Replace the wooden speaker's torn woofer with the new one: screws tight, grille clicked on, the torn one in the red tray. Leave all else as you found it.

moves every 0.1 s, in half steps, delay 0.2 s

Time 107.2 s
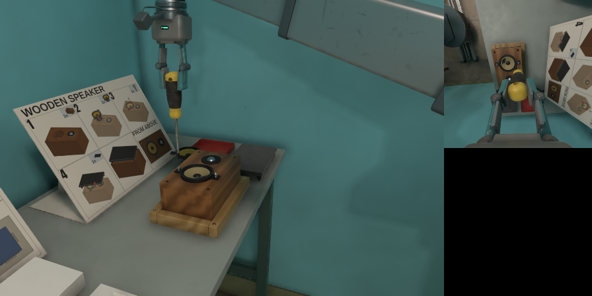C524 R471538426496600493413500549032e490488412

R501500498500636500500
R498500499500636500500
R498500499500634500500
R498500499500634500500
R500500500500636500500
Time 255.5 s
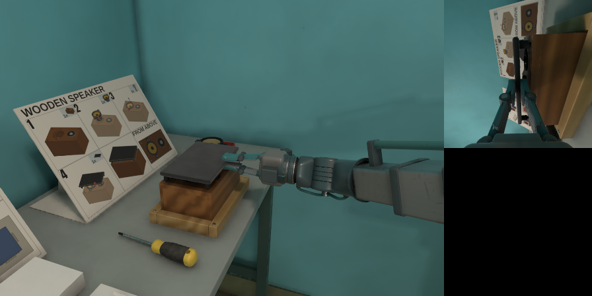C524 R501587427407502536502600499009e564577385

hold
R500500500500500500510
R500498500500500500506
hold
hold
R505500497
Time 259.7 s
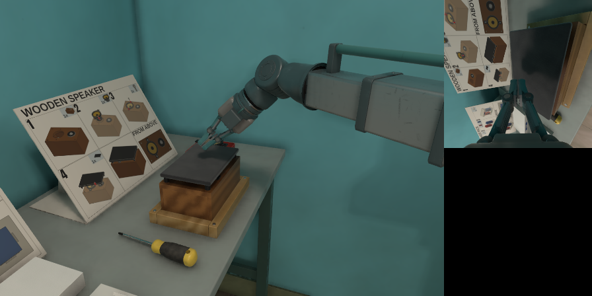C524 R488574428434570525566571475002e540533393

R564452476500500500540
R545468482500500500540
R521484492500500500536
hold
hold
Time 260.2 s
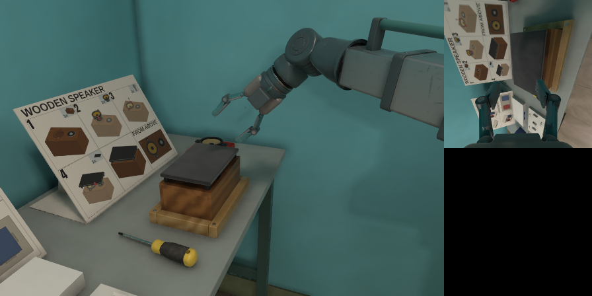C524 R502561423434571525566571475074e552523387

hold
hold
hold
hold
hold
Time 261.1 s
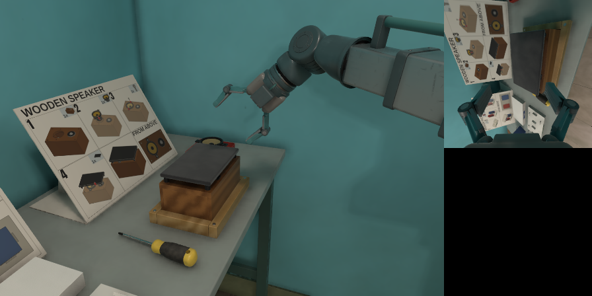C524 R503561422434571525566571475096e553523387

done
